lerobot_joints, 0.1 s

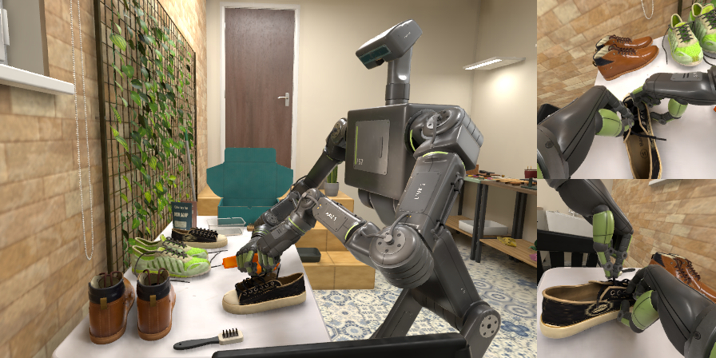R joints 15 41 -49 101 83 -20 -22, 407 -51 59, 4 59 -81, 74 53 42, 6, tips 17 32 106, 18 63 108, 6 43 74, -10 40 66, -21 39 60. L joints 42 24 -79 118 10 -87 92, 389 -14 104, 1 -24 -97, -100 -6 0, 0, tips 15 -42 124, 19 -52 126, 6 -45 63, -10 -43 56, -22 -42 51. Torso joints 452. Base. Camera 643 811 467, -29 -95 -13, -96 29 2
{"right_j1.pos": 14.8, "right_j2.pos": 41.3, "right_j3.pos": -48.9, "right_j4.pos": 100.9, "right_j5.pos": 83.3, "right_j6.pos": -19.7, "right_j7.pos": -22.4, "right_grip.pos": 7, "right_thumb_x.pos": 17.4, "right_thumb_y.pos": 31.6, "right_thumb_z.pos": 105.9, "right_index_x.pos": 17.8, "right_index_y.pos": 62.8, "right_index_z.pos": 107.9, "right_middle_x.pos": 6.4, "right_middle_y.pos": 43.3, "right_middle_z.pos": 74.0, "right_ring_x.pos": -10.1, "right_ring_y.pos": 40.4, "right_ring_z.pos": 65.9, "right_little_x.pos": -21.3, "right_little_y.pos": 39.0, "right_little_z.pos": 59.7, "left_j1.pos": 42.5, "left_j2.pos": 24.1, "left_j3.pos": -78.8, "left_j4.pos": 118.3, "left_j5.pos": 10.0, "left_j6.pos": -86.6, "left_j7.pos": 92.0, "left_grip.pos": 0, "left_thumb_x.pos": 15.1, "left_thumb_y.pos": -42.2, "left_thumb_z.pos": 124.2, "left_index_x.pos": 19.4, "left_index_y.pos": -51.5, "left_index_z.pos": 125.9, "left_middle_x.pos": 6.4, "left_middle_y.pos": -44.8, "left_middle_z.pos": 62.7, "left_ring_x.pos": -9.8, "left_ring_y.pos": -42.5, "left_ring_z.pos": 56.1, "left_little_x.pos": -21.9, "left_little_y.pos": -41.5, "left_little_z.pos": 50.6, "t1.pos": 451.7, "forward.pos": 0.0, "left.pos": 0.0, "turn_left.pos": 0.0}

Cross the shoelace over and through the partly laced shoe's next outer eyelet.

{"right_j1.pos": 14.7, "right_j2.pos": 41.3, "right_j3.pos": -48.9, "right_j4.pos": 100.7, "right_j5.pos": 84.0, "right_j6.pos": -19.7, "right_j7.pos": -23.1, "right_grip.pos": 6, "right_thumb_x.pos": 17.5, "right_thumb_y.pos": 31.5, "right_thumb_z.pos": 106.0, "right_index_x.pos": 17.7, "right_index_y.pos": 62.2, "right_index_z.pos": 107.9, "right_middle_x.pos": 6.3, "right_middle_y.pos": 43.6, "right_middle_z.pos": 74.0, "right_ring_x.pos": -10.2, "right_ring_y.pos": 40.5, "right_ring_z.pos": 65.8, "right_little_x.pos": -20.9, "right_little_y.pos": 38.9, "right_little_z.pos": 59.8, "left_j1.pos": 42.5, "left_j2.pos": 24.1, "left_j3.pos": -78.7, "left_j4.pos": 118.6, "left_j5.pos": 10.1, "left_j6.pos": -86.7, "left_j7.pos": 92.0, "left_grip.pos": 0, "left_thumb_x.pos": 16.7, "left_thumb_y.pos": -59.5, "left_thumb_z.pos": 116.8, "left_index_x.pos": 20.1, "left_index_y.pos": -32.5, "left_index_z.pos": 116.9, "left_middle_x.pos": 6.4, "left_middle_y.pos": -44.8, "left_middle_z.pos": 63.5, "left_ring_x.pos": -9.9, "left_ring_y.pos": -42.7, "left_ring_z.pos": 56.0, "left_little_x.pos": -21.6, "left_little_y.pos": -41.5, "left_little_z.pos": 50.5, "t1.pos": 451.7, "forward.pos": -0.2, "left.pos": -0.1, "turn_left.pos": 0.0}
